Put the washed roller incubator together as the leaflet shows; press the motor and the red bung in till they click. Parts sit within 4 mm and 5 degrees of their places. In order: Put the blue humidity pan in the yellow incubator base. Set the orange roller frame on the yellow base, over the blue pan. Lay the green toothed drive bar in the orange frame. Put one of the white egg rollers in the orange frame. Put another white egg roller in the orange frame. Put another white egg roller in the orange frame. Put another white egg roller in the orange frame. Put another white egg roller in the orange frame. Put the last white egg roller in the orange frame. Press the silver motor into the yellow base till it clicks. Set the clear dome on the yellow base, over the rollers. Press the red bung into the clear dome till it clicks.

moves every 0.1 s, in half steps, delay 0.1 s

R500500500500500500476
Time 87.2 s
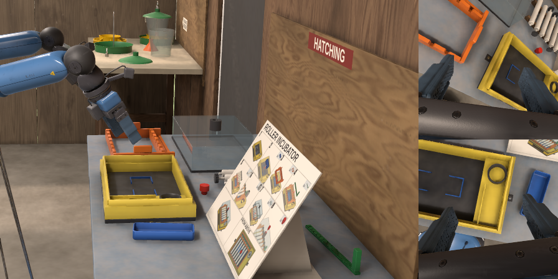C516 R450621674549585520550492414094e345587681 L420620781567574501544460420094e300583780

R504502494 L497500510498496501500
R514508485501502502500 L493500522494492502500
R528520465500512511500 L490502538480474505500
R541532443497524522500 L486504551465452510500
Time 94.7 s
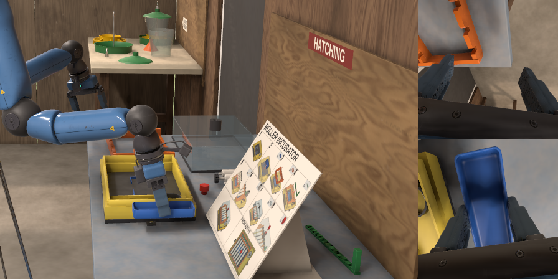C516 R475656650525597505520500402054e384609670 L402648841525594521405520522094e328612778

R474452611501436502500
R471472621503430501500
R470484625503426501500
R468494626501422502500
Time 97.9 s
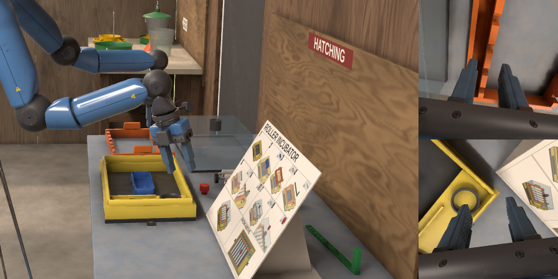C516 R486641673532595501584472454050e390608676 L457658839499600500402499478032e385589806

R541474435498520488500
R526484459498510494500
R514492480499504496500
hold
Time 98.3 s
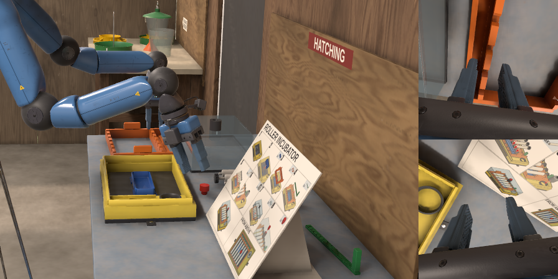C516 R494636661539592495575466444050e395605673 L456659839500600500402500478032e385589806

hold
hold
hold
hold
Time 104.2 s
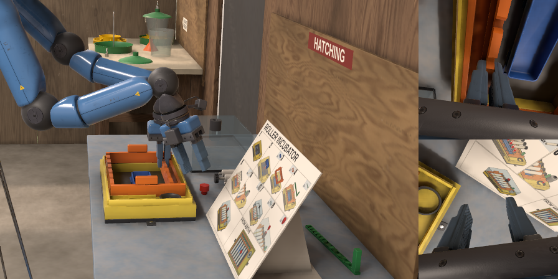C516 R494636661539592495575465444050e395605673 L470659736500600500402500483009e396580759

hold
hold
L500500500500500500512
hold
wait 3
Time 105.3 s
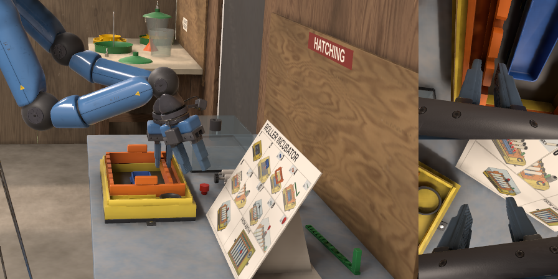C516 R494635661539592495575465444050e396605673 L469659736499600500402500483021e396580759

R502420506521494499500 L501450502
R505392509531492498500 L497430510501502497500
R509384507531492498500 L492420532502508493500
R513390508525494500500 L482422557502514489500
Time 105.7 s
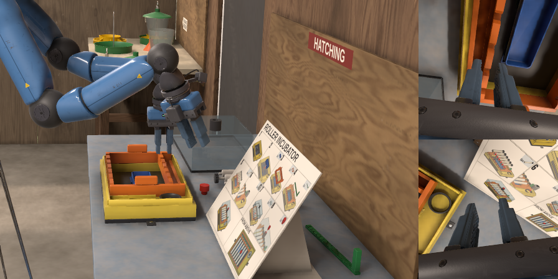C516 R495617662541590513577474442031e401603669 L469647738501600501401502484021e393584760

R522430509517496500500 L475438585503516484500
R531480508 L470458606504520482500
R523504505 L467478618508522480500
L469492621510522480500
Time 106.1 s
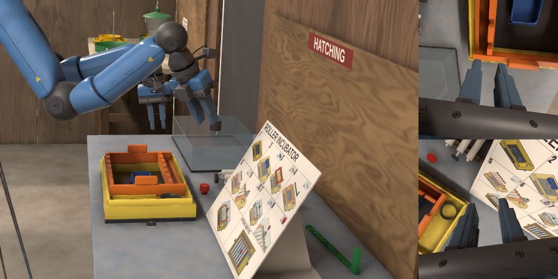C516 R500605664540589523579480442031e411597665 L464635758515599502401515498021e381596769

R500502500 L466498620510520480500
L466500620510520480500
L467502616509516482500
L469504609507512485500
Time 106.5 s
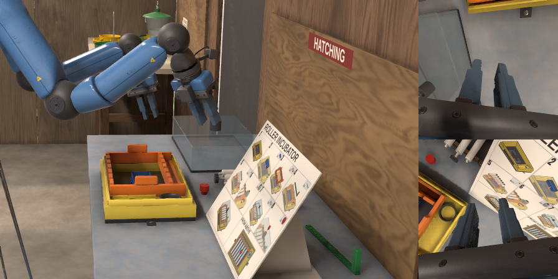C516 R501605664540589523579479442031e411596665 L456634784531595505406530514021e365605779

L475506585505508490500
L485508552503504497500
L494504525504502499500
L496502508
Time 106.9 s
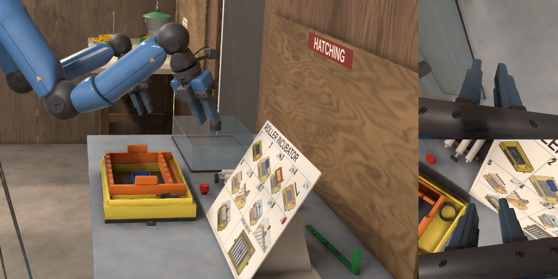C516 R501605664540589523579479442031e411596665 L452636800537593506409535521021e355608784

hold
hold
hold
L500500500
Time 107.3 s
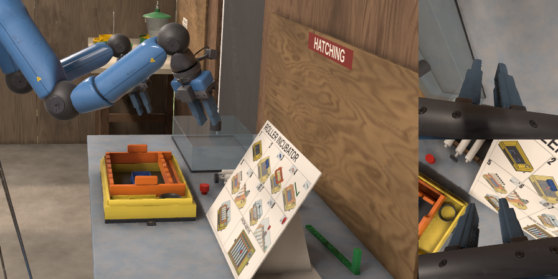C516 R501606664540589523579479442031e411596665 L451636800537593507409535521021e355608784

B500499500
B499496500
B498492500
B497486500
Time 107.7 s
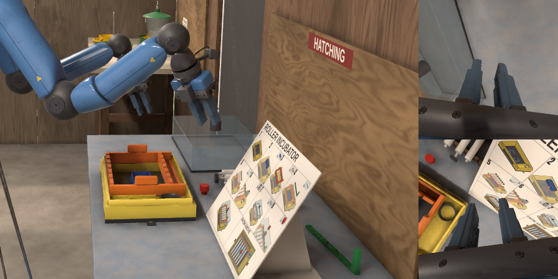C516 R501605663540589523579479442031e412596665 L451636800537593506409535521021e355608784

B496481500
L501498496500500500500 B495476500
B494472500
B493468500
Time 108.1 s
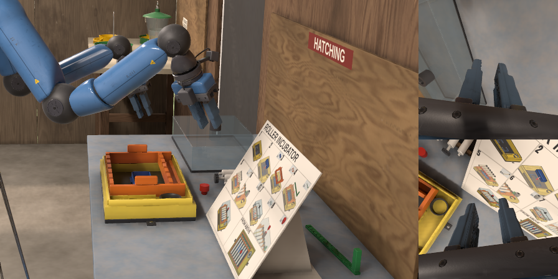C516 R502605654540589523578479442031e412596657 L452636790537593506409535521021e356608776

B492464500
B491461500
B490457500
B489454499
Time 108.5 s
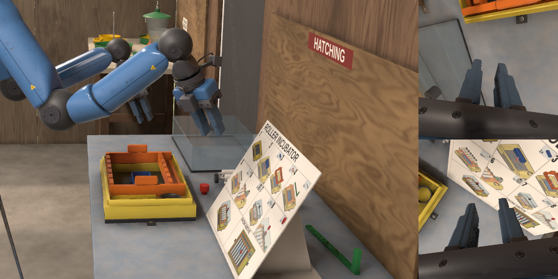C516 R503605637540589523579479442031e413596641 L454636774537593506409535521021e357608760

B489452499
B489451500
B489449500
B488447500
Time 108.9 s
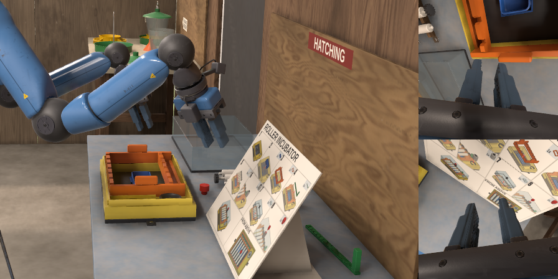C516 R505606614540589523578479441031e415596619 L455636751537593506409535521021e359608738

B488446500
B488447500
B489448500
B489448500
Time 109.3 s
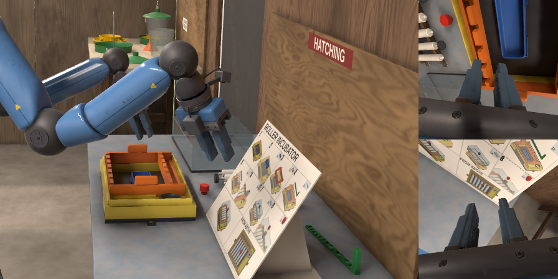C516 R507606587540589523578479441031e417596589 L457636724537593506409535521021e361608708

B489449500
B489451500
B489454499
R498498501 B490457499
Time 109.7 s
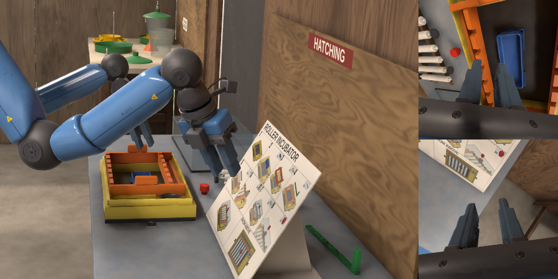C516 R509606565540589523578479441031e419596567 L459636701537593506409535521021e363608686

B491460500
B492463500
B493466500
B494471500
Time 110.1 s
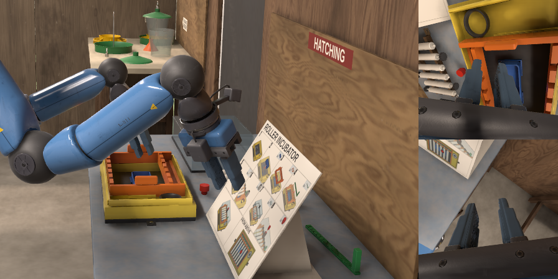C516 R510605547540589523578479441031e420596550 L461636684537593506409535521021e365608669

B494475500
B495480500
B497484500
B498490500
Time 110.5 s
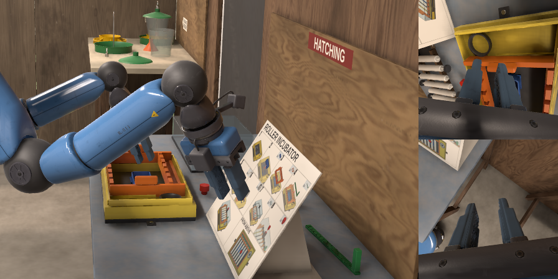C516 R510606538540589523578479441031e421596540 L461635674537593506409535521021e365608659

B499495500
B499498501
B500495504
B499491508
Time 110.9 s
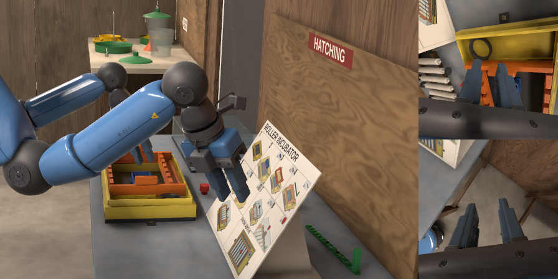C516 R511605537540589523579479442031e422596538 L461636674537593506409535521021e365608657

B499485513
B498480517
B499475521
B498472525
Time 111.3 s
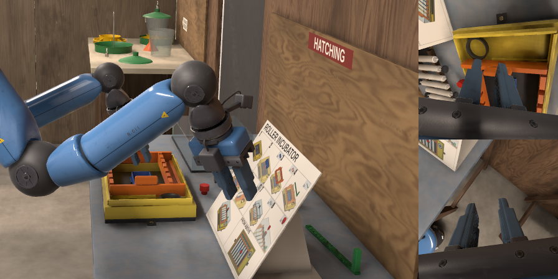C516 R515605538539589524581479445031e425596536 L459636672537593508408535517021e364608653

B498468529
B498464532
B499460536
B498457539
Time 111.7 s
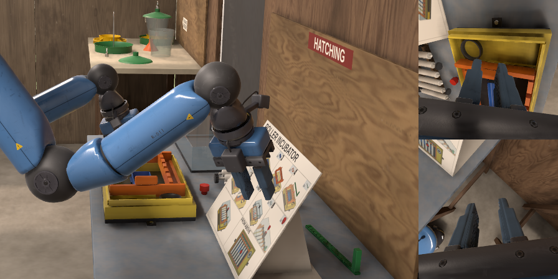C516 R524605541537589528586479454031e436596529 L455636669536593512407535507021e363608638

B498453541
B498450544
B498448546
B498447548
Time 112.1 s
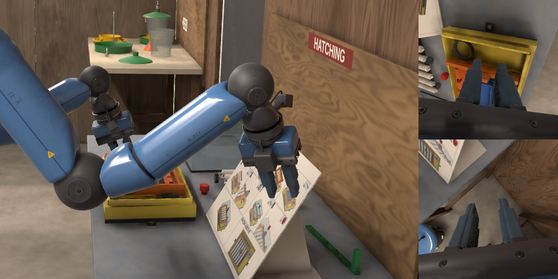C516 R536605545532589533592479466031e450596522 L450636662534593517407535494021e363608620

B498445549
B498444551
B498443551
B498442552
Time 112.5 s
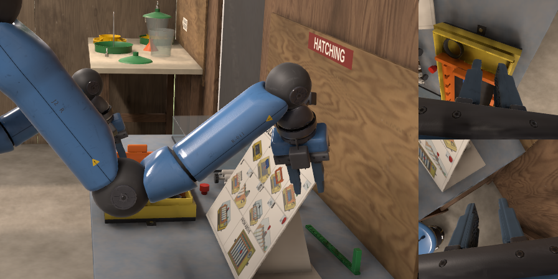C516 R549605553527589538596479481031e467596517 L446636656531593522409535480021e366608600

B498442552
B498443551
B499444550
B499445549
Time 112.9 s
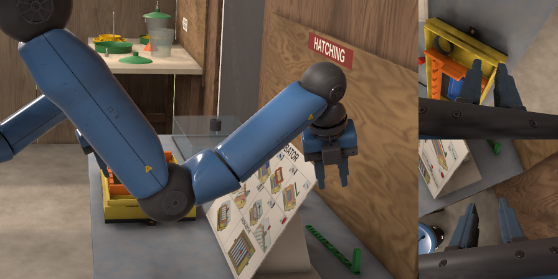C516 R559605561521589541598479494031e481596514 L443636649528593526412535467021e370608585

B498446548
B497449546
B498451544
B498454541
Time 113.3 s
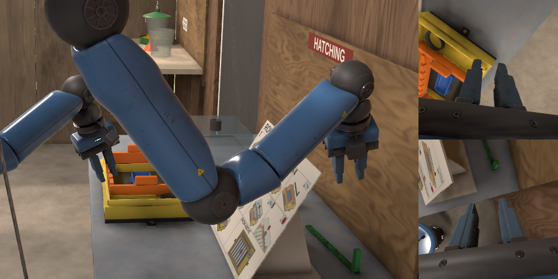C516 R570606573514589544597479510031e502596514 L441636640523593530419535454021e381608564

B498457538
B498461535
B498465532
B498468528
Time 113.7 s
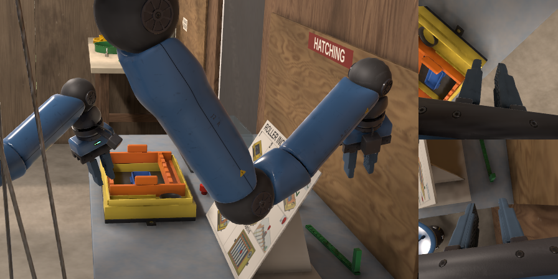C516 R575606581510589545596479520031e513596515 L440636635520593532424535446021e387608554

B499472524
B499477521
B499482517
B499487512
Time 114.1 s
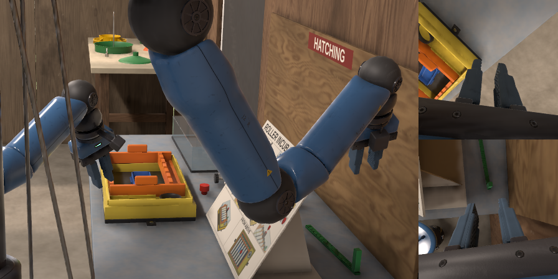C516 R579606587506589546594479527031e522596517 L440636631517593533428535440021e393608546

B499492507
B499496503
hold
hold
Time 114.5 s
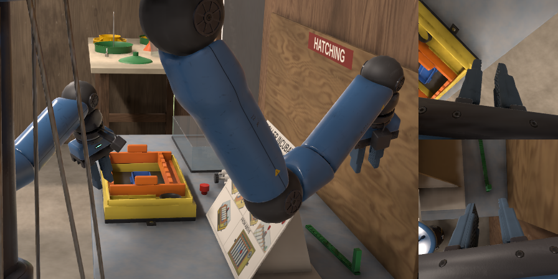C516 R579605589506589546594479528031e524596518 L440636630517593534429535439021e396608543

hold
hold
R508494512
R516492526
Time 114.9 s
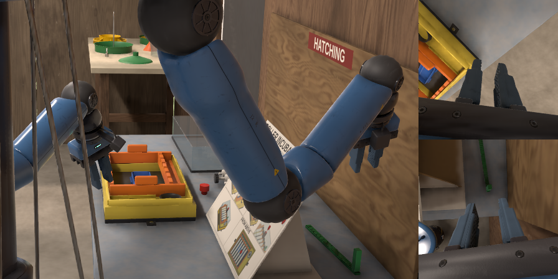C516 R579605589506589546594479528031e524596518 L440636630517593534429535439021e395608543

R523520541
R525558546
R518590534
R509612518
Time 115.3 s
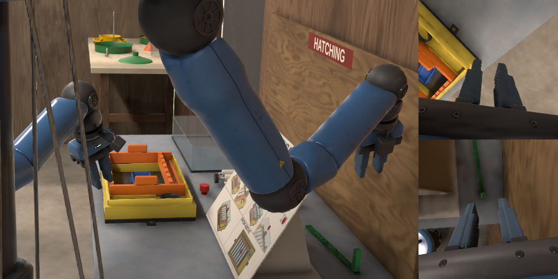C516 R584613598505589546594480528031e527593522 L440636630517593534429535439021e396608543

R503620508502502499500
R501620502
R500616500499502498500
R498608501
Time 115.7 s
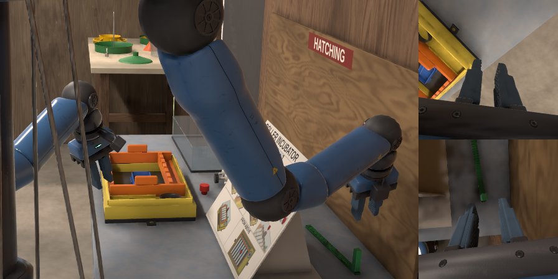C516 R585639599506589546594480528031e523596519 L440636630517593534429535439021e396608543

R500580506
R501550508
R500520506
hold
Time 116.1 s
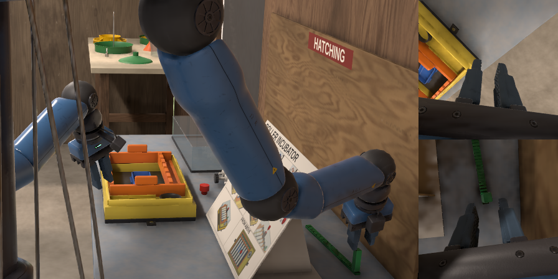C516 R585655601506589545594479527031e523596520 L440636630517593534429535439021e396608543

hold
R499500498
R500502500
R499506503
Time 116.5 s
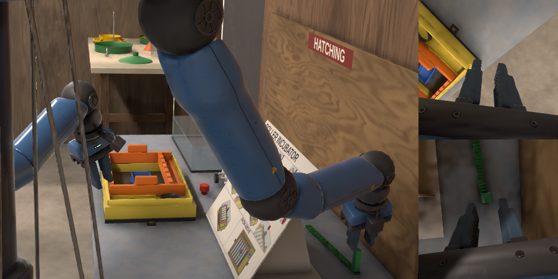C516 R585655601507589545594479527031e523596520 L440636630517593534429535439021e396608543

R500508506
R500518513503502501500
R500526517
R502528516500502500500
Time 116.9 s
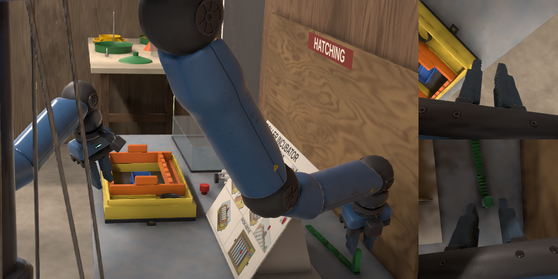C516 R585659603506588546594480526031e524595522 L440636630517593534429535439021e396608543

R503526514
R501522510
R500512506500500500469
R501504502
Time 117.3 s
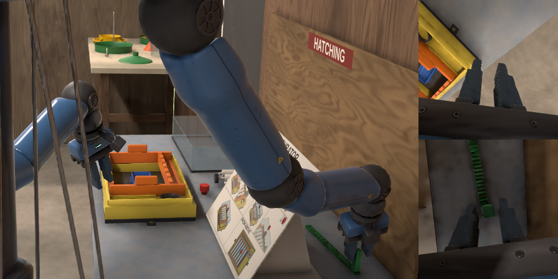C516 R585663606507589546594480526031e526592524 L440636630517593534429535439021e396608543

hold
hold
hold
hold
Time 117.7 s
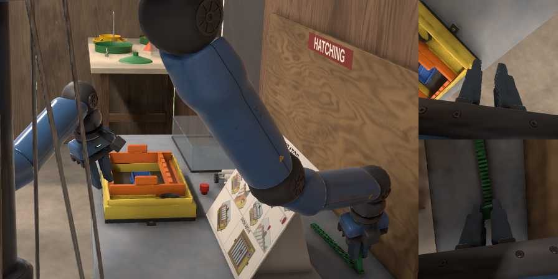C516 R586664606507589546594480526013e526592525 L440636630517593534429535439021e396608543

hold
R500490500
R500478500
R500456500
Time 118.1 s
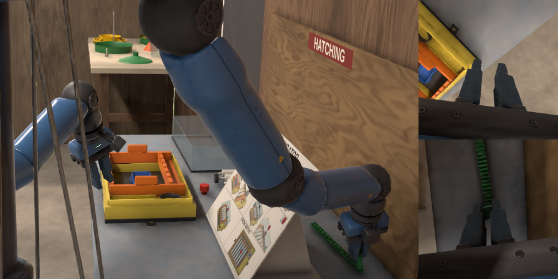C516 R586662606507589546594480526012e526592525 L440636630517593534429535439021e396608543

R497434499
R495408498
R495388498
R492376496
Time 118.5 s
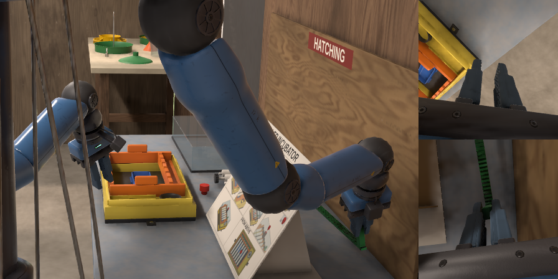C516 R585645606507589546594479526012e524594523 L440636630517593534429535439021e396608543

R489374493
R484374491
R477374489
R469374485504500499500
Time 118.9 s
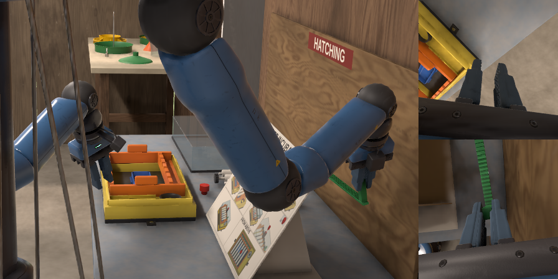C516 R582618604507589546594479526012e525593523 L440636630517593534429535439021e396608543

R461378480507500495500
R448390472511500490500
R432404465517498483500
R414432454518498485500
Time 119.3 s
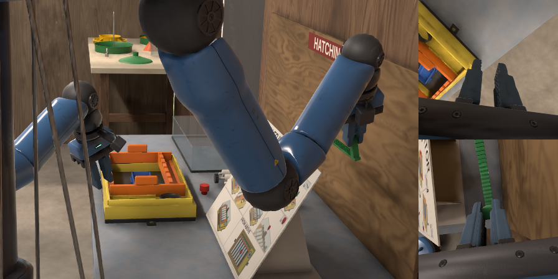C516 R570590597514583554592469523012e521595523 L440636630517593533429535439021e396608543

R400460446515500488500
R395494442513500493500
R394522440508498499500
R395540442
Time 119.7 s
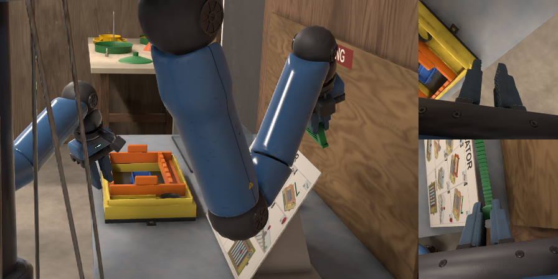C516 R551587586519577561590462520012e511603515 L440636630517593533429535439021e396608543

R397552443501498504500
R400564444496500508500
R404572445491500510500
R414584448486498514500
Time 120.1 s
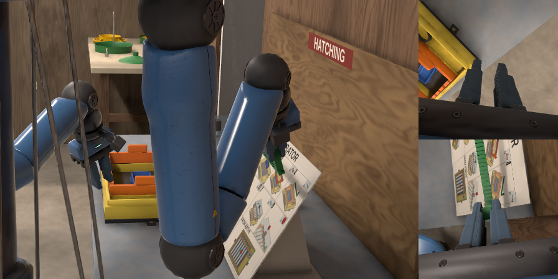C516 R529599574516578560591465521012e492611495 L440636630517593534429535439021e396608543

R426598454480498516500
R445608464479500514500
R462606475482500510500
R480582486
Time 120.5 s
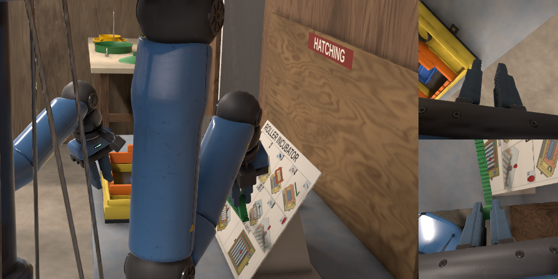C516 R513624564507588547594479525012e480611473 L440636630517593534429535439021e396608543

R492552494
R497524497500500500500
hold
hold
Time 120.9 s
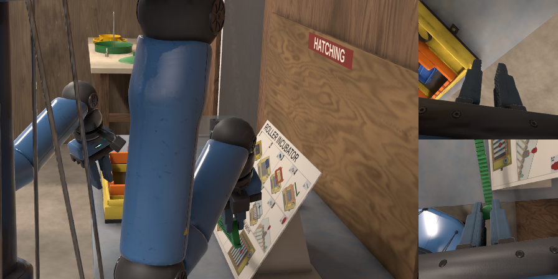C516 R512631563507588546594479526012e478611469 L440636630517593534429535439021e396608543

hold
hold
hold
R501498502
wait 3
B500502498
